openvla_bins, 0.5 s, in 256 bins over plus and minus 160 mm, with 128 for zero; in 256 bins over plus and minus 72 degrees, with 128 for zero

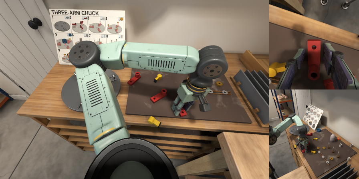R 204 82 504, 0 63 78, -98 17 -14, 42. Camera 1338, 0 -63 -78

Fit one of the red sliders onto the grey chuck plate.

128 128 128 128 128 128 38
